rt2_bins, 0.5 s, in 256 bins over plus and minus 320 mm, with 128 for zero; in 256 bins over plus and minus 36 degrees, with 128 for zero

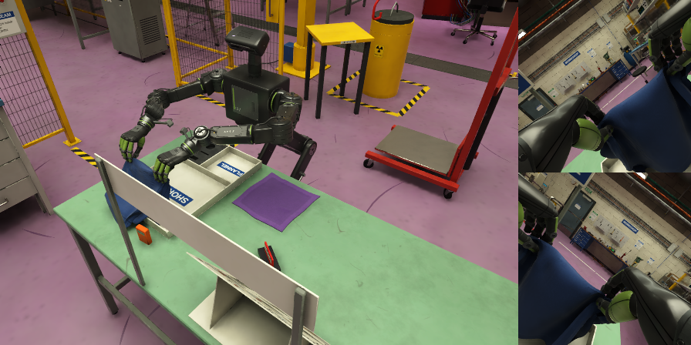R 670 -108 183, 50 11 -86, 84 18 52, 0, tips 20 45 122, 22 60 127, 4 57 126, -13 50 122, -28 52 109. L 671 75 178, 49 -11 -86, -84 20 -50, 0, tips 21 -46 121, 18 -63 127, 5 -57 126, -12 -51 122, -27 -52 109. Base. Camera 1264 1060 1055, -60 -51 -62, -64 77 -2

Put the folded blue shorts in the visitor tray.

0 110 128 120 128 125 128 255 128 128 128 128 128 128 128 128 128 128 128 128 128 128 128 110 128 120 126 126 128 255 128 128 128 128 128 128 128 128 128 128 128 128 128 128 128 128 128 128
